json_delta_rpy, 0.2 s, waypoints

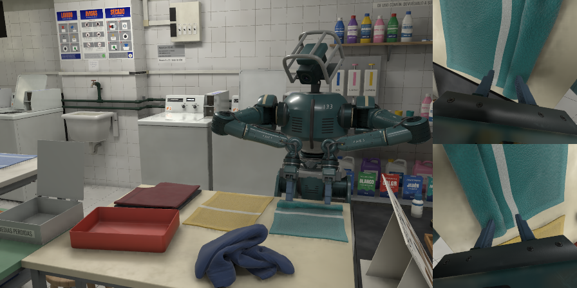R 390 -58 867, 37 -1 -93, 93 0 37, 45. L 385 85 867, 37 1 -93, -93 -1 -37, 45. Base. Camera 1801 116 1397, -93 -31 -22, -31 95 -2

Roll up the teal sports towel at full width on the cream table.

{"right": {"position": {"x": -17.3, "y": 0.5, "z": 2.0}, "rotation": {"roll": -0.5, "pitch": -0.1, "yaw": 0.0}, "grip": 0.38}, "left": {"position": {"x": -16.1, "y": -0.4, "z": 2.0}, "grip": 0.38}, "base": {"forward": -0.2, "left": 0.0, "turn_left": 0.0}}
